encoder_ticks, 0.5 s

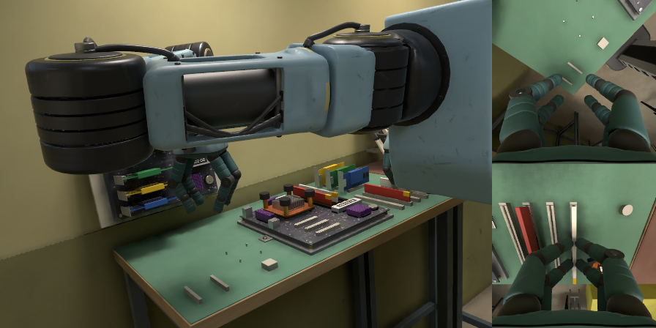R joints 89 75 -102 124 -98 79 -40, 384 -284 38, 0 0 -100, 0 -100 0, 1, tips 19 -8 131, 19 9 131, -19 9 131, -19 -8 131. L joints 99 85 -89 133 -83 97 -93, 346 299 151, 0 0 -100, -79 -62 0, 33, tips 19 24 131, 19 -24 131, -19 -24 131, -19 24 131. Torso joints 688. Base. Camera -227 592 350, 82 -54 -22, -57 -82 -11
3058,2904,890,3460,936,2948,1587,1,19,-8,131,19,9,131,-19,9,131,-19,-8,131,3174,3011,1031,3559,1104,3146,985,33,19,24,131,19,-24,131,-19,-24,131,-19,24,131,688,0,0,2048

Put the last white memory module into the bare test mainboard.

3071,2905,904,3466,954,2969,1589,0,19,9,121,19,-18,114,-19,-19,114,-19,20,114,3174,3011,1031,3559,1104,3146,985,33,19,25,131,19,-24,131,-19,-24,131,-19,24,131,688,0,0,2048
